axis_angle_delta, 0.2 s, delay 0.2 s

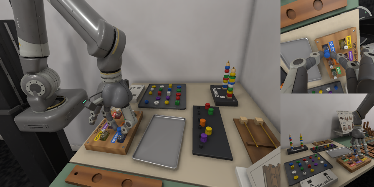R 429 -132 77, -6 3 -100, -90 43 7, 17, tips 0 -22 175, 30 107 171, 0 18 178, -30 100 175. Base. Camera 606 -521 391, -20 88 -43, 98 17 -11

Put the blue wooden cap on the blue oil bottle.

position: 0.1 -0.1 0.0; rotation: 0.00 0.00 1.00 24.8; gripper: 2.5; thumb: 0.0 -0.3 0.0; index: 0.0 0.6 -0.4; middle: 0.0 0.5 0.0; ring: 0.0 0.8 -0.5
base: 0.0 0.0 0.0
